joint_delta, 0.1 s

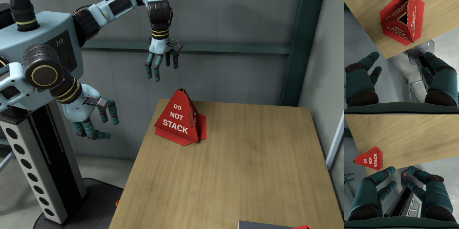R joints 102 68 -78 111 -69 85 -38, 457 -211 309, 19 39 -90, -5 -91 -40, 24, tips 18 -20 131, 19 20 131, -19 20 131, -19 -20 131. L joints 123 60 -111 119 108 -91 132, 400 229 232, -2 2 -100, -24 -97 -2, 90, tips 19 53 131, 19 -53 131, -19 -54 131, -19 53 131. Torso joints 680. Base. Camera 863 -663 761, -35 72 -59, 91 41 -5

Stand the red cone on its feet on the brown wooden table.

done
